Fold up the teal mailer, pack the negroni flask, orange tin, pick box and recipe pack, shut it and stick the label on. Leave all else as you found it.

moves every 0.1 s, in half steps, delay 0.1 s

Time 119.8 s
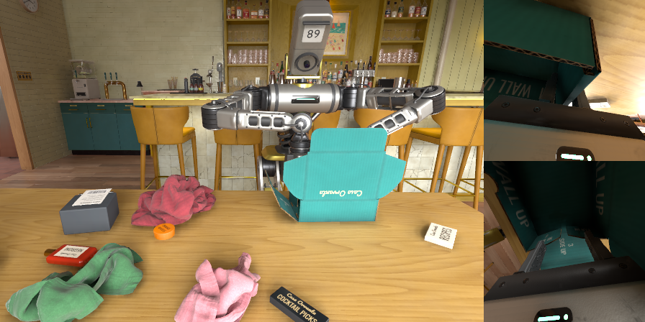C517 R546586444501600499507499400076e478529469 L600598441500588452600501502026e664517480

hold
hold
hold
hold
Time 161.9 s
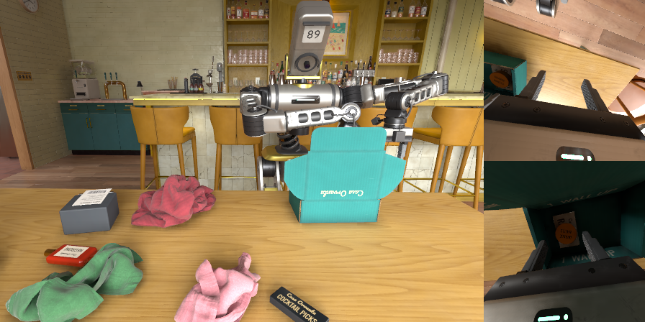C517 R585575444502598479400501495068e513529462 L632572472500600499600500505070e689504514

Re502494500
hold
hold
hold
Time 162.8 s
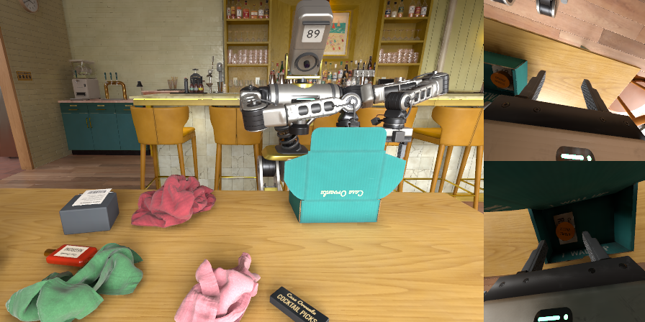C517 R584572444501598479400500496068e512529463 L631572471500600499600500503070e689504513

L498500500 B481501456
R498500500 B477501447
B474502438
L498498500 B472502431
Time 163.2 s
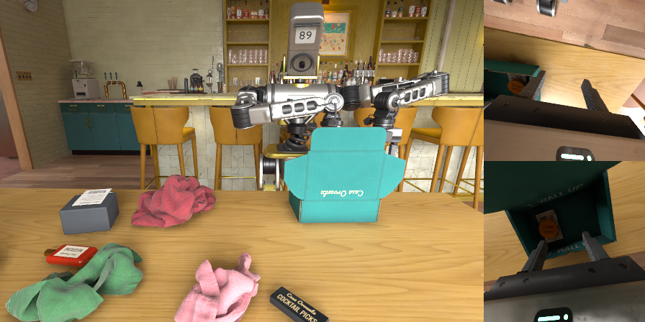C517 R570572450499598479400500509068e501529478 L620572471500600499600500491070e683504506

B470502427
B468502424
L500500500 B467502422
B468502421
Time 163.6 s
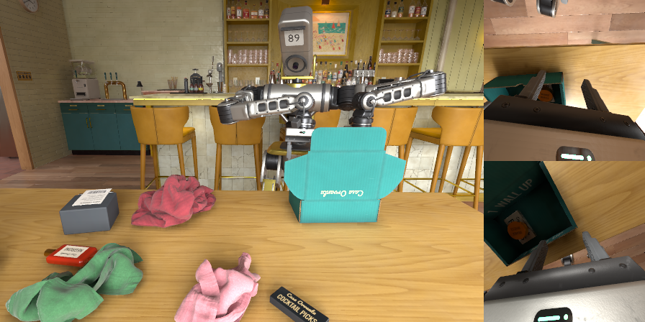C517 R546572467494598480406501533068e485529515 L600572475500600499594500467070e667504491

R500500500 B469502423
B470502428
B472502434
B475502440
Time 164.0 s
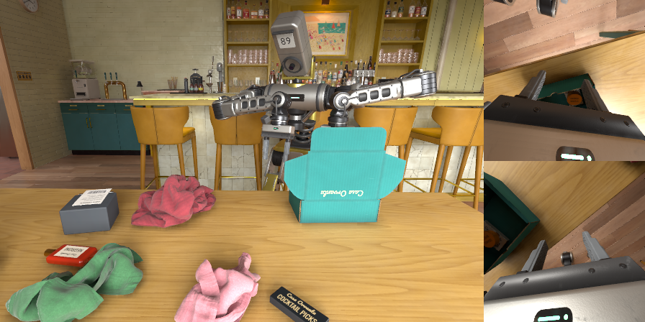C517 R530572485490598482414501551068e480529540 L584572482499600499586500448070e656504485

B479502448
L502500499 B483501458
B487500469
R501500499 B492500480
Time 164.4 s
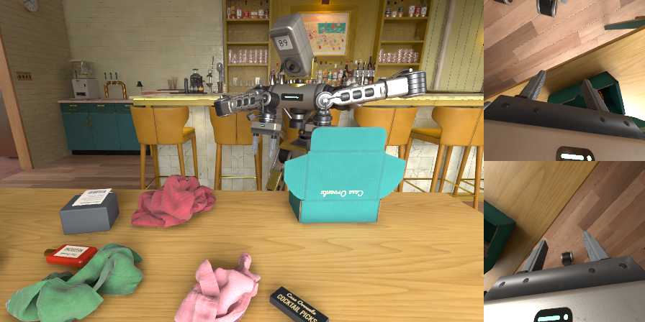C517 R520571501487598483423501564068e480529563 L574572489499600499576500435070e644504481

B497500491
L501502499 B503500494
B510500489
L500500500 B518499479
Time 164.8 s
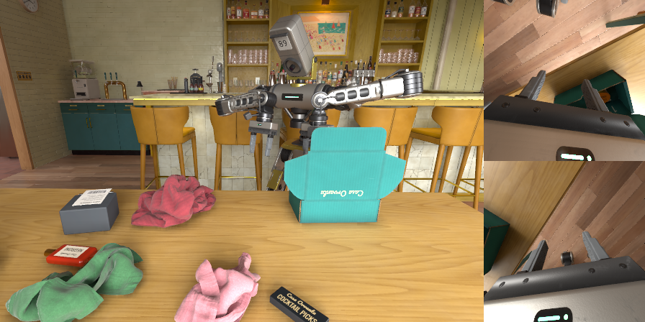C517 R518571504486598484426501567068e480529568 L571572490499600499574500432070e641504479

L497500500 B525499469
B532499460
B539499452
B545498445
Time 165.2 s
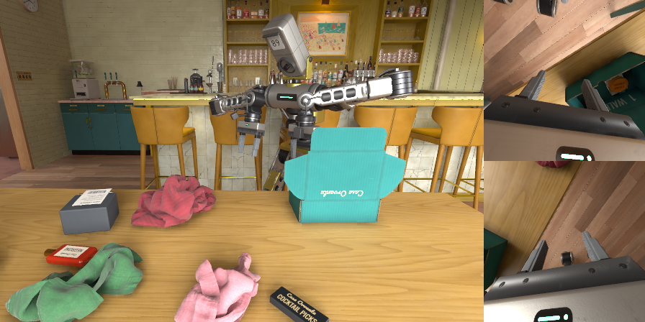C517 R503571503485598485432501574068e471529570 L554572485499600499567500426070e624504467

R497502500 B551497438
L497500501 B556496432
B559496428
B562496424
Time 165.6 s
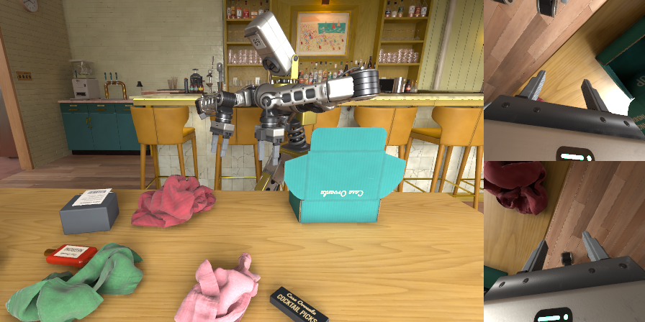C517 R472571504482598488447500585068e452529576 L519572476499600499553500415070e584504447

B564495421
B566495419
R499500502 B567495419
L500500500 B566495419
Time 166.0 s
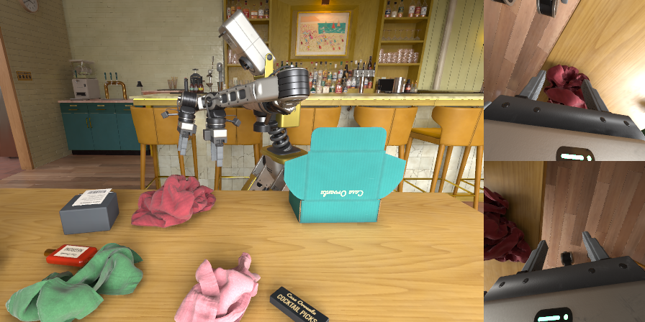C517 R427572516480598493471501596068e426529592 L466572477499600500528500404070e513504430

B565495421
B562495424
B559496427
B555497432
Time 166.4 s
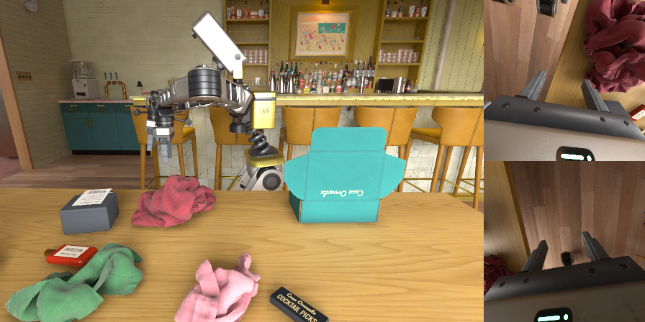C517 R392572536479598498494501600068e409529610 L420572489499600500505500400070e456504432

B551497438
B546497445
B540498452
B533499459
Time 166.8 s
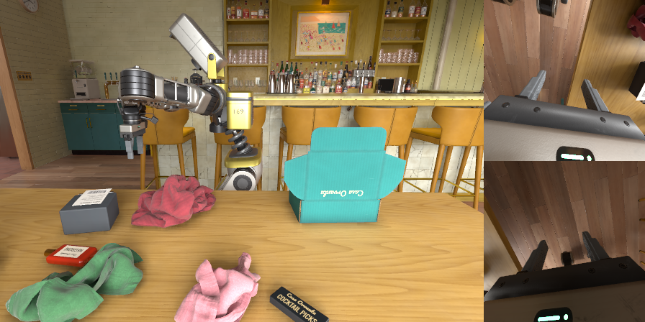C517 R371572554479598502511501599068e401529622 L391572503499600500489500401070e424504440

R502498498 L502500498 B525499468
B518500477
B511500487
R499500498 L501500498
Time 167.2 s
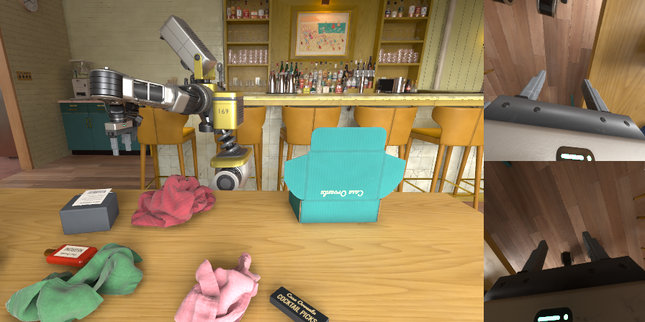C517 R359571568480598504521501598068e396529632 L374572515499600500478500402070e399504449

hold
L502498499
R500500500
hold
